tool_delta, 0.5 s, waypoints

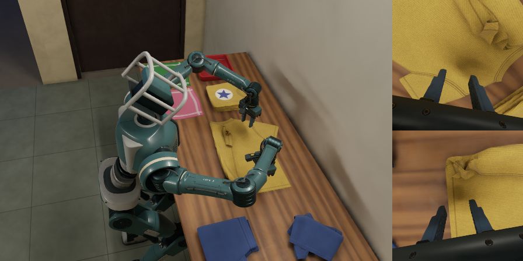R 332 1306 1013, -15 99 -7, -40 0 92, 41. L 322 1301 1365, 0 100 1, -65 0 76, 41. Base. Camera 1384, 3 71 70, 100 -5 0

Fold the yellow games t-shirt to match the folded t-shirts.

R520501500502495489499 L524511493500500466500
